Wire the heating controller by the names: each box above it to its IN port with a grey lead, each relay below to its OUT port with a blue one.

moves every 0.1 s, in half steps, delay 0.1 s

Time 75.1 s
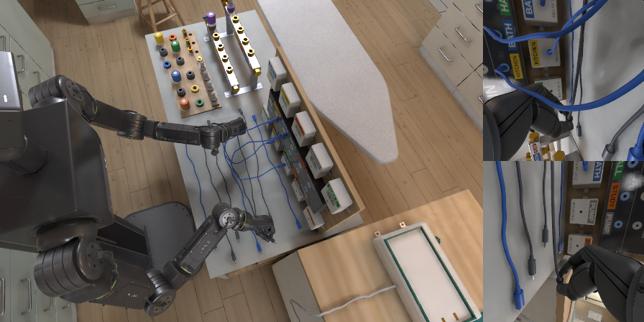C566 R522750283544567441580500560001t506529603i515546604m506538553r491536547l482536542e436723238 L495750394500567574400500500002t511472605i515453606m505462553r492466548l482466544e398723378

R376444501500448500500i502482491 L396492461500550500500i504521490
R399422522500448500500 L398488460500550500500r500499499
R424404541500448500500 L400482460500550500500
R450392556500448500500 L410466464500552502500
R473388565500448500500t513517495i501487494 L424448467500552502500
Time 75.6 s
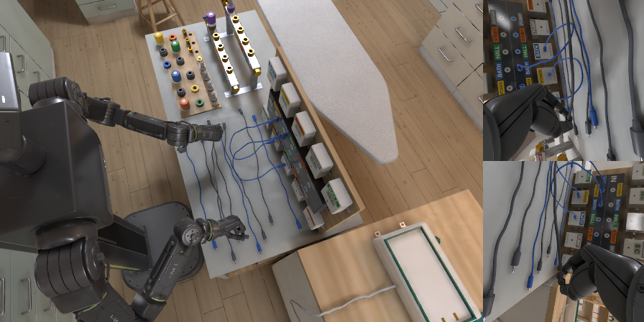C566 R501740283561567458557500582000t501531602i516544603m506538553r491536547l482536542e425718217 L477748387524567570405501531002t511472604i514453606m505462553r491465547l482465543e373718391

R495386574500448500500e600476506 L451428476500552502500
R510390582500448500500t515516495i502486494e621468521 L479414485498550500500
R512394588500448500500 L508408494498550500500
R506398590500448502500 L528406501498550500500
R504404594500448502500 L540408504500550500500
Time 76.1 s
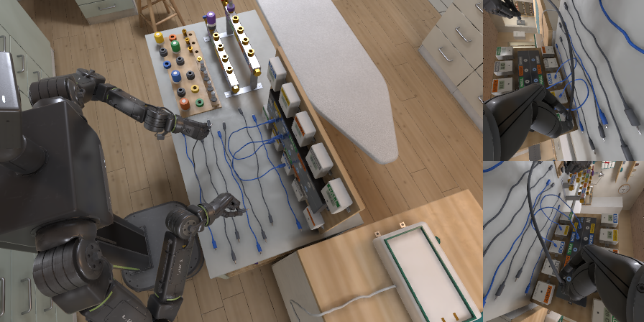C566 R498716300573567484522500598000t499532601i514543604m506538553r491536547l482536542e444713218 L467734381549567556424500565002t511472604i514453606m505462553r492464547l482465543e365702410

R504410600500448500500e617446555 L550412508500550500500
R509416606502448500500e622424551 L558418507500550500500
R515424609502448500500e613422557 L568422509498550500500
R521430615502452502500e599428572 L578426509498544500500
R525436621502460502500e582440592 L586430508498536498500
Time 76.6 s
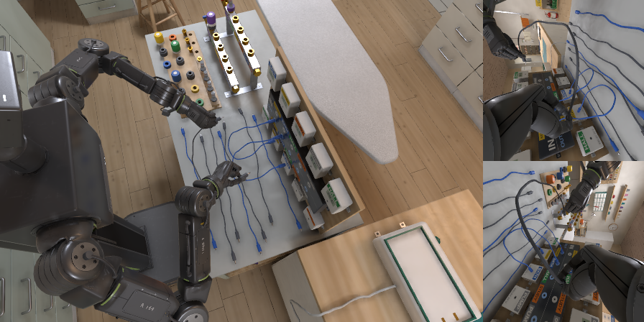C566 R499700319574567507490501599000t499531602i514542604m506538553r491536547l482536542e467702230 L476719381563568538449499586002t511472604i514453606m505462553r492464547l482465543e376683424

R528440629502474500500e569446611 L592436504498524498500
R528444633502486500500e563438617 L596446500
R532450637e550438624 L600462492
R536458637 L602482488
R546482626 L597504486
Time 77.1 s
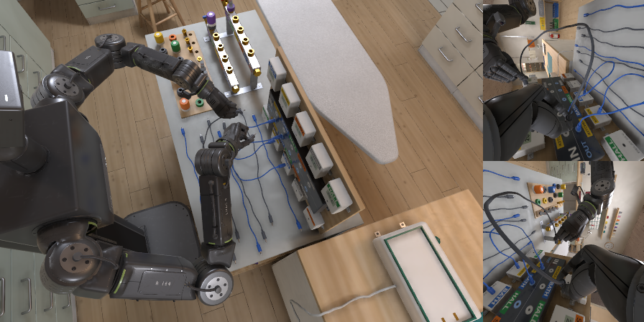C566 R505687348570568523469500595000t499531602i514542604m506538553r491536547l482536542e481690251 L496706381570568524467501595002t511472604i514453606m505462553r492464547l482465543e393682424

R555506612 L592522488
R562524587 L580530492
R565530565t514517495i503486492 L568528497
R558526541 L552522502
R547520526 L538516502
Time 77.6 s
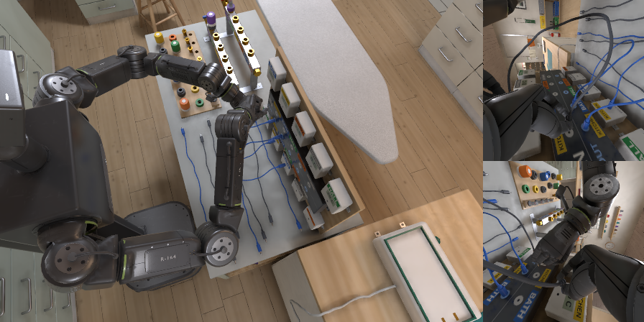C566 R515687369570568523468500595000t499531602i514542604m506538553r491536547l482536542e483684270 L514709380570568523468501595002t511472604i514453606m505462553r492464547l482465543e409686417

R529510513 L522508501t505479491
hold
L502500498
hold
hold
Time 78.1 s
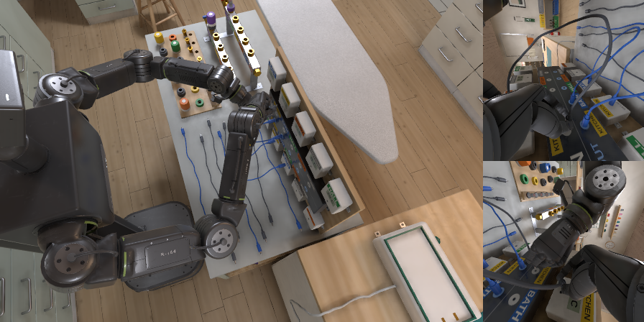C566 R523691374570567524468500595000t499531602i515541603m506538553r491536547l482536542e483683274 L520711381570568523468501595002t511472604i514453606m505462553r492464547l482465543e413687415

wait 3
L498498496
R498498496
hold
hold
R490498492
R479496487
R467496475
R460498462
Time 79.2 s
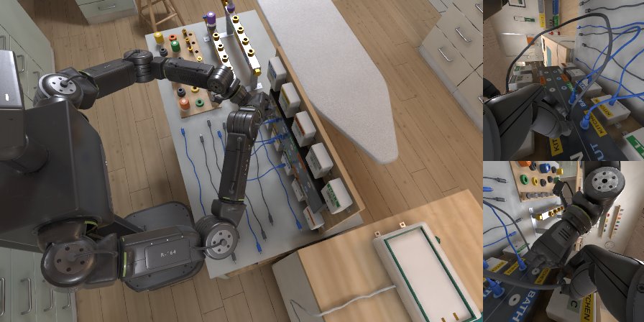C566 R522691373570567524468500595000t499531602i515541603m506538553r491536547l482536542e483683273 L520711381570568524467501595002t511472604i514453606m505462553r492464547l482465543e413687415

R461504442
R469510423
R482520403
R493528388
R505534382500506500500
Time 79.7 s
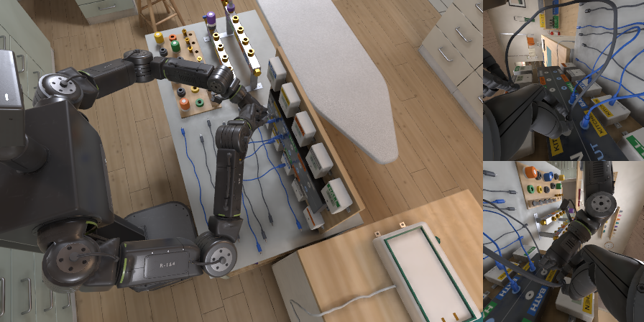C566 R515692362570567524468500595000t499531602i515541603m506538553r491536547l482536542e482688261 L520711381570568523467501595002t511472604i514453606m505462553r492464547l482465543e413687415

R513534383500512500500
R517534393498524500500
R520532403498536500500
R522532413498546500500
R524532417500550500500
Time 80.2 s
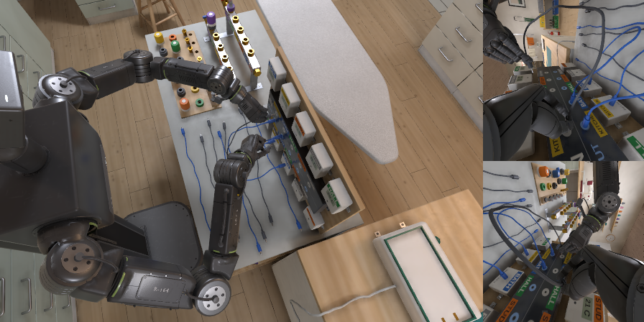C566 R518699339573567516479500598000t499531602i515541603m506538553r491536547l482536542e478693242 L520711380570568524467501595002t511472604i514453606m505462553r492464547l482465543e413687415

R524534419500550500500
R527536421500550500500
R525542423500550500500
R527546427498552500500
R527552431498552498500
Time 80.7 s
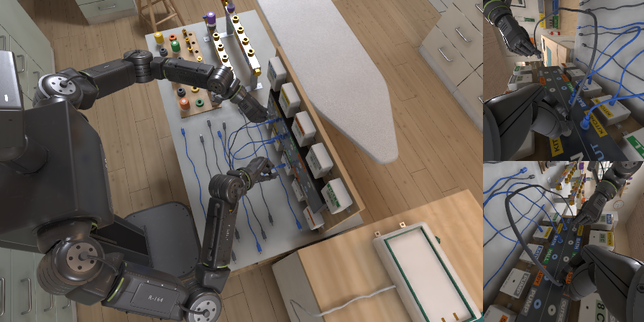C566 R523705324574567493510499600000t499531602i515541603m506538553r491536547l482536542e472699235 L520711381570568524467501595002t511472604i514453606m505462553r492464547l482465543e413687415

R527556435498552498500
R527564443498550498500
R528570449500550500500
R526578461500550500500
R525584471500550500500
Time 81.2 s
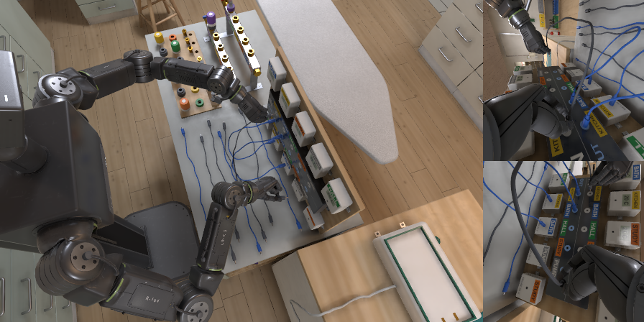C566 R529718309565567465547500588000t499531602i515541603m506538553r491536547l482536542e466705234 L520711380570568524467501595002t511472604i514453606m505462553r492464547l482465543e413687415

R523588487498550498500
R522590499498550498500e478536581
R520590507498550498500e468540599
R518592509500550500500e461538610
R514590509500548500500e469526609
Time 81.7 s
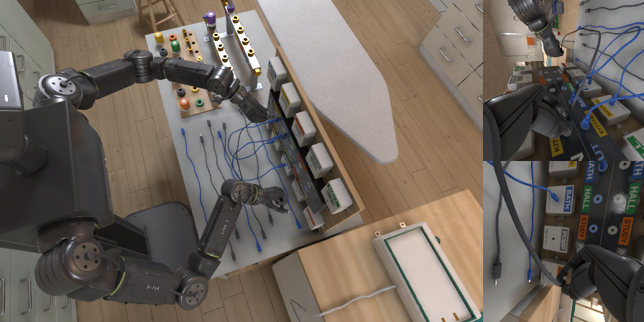C566 R535736305549567444575500566000t499531601i515541603m506538553r491536547l482536542e461712247 L520711380570568524467501595002t511472604i514453606m505462553r492464547l482465543e413687415

R510586510500546500500e482508601 L498498498
R508580508500540500500
R506570508500536500500
R504560506500530500500
R502550504500524500500
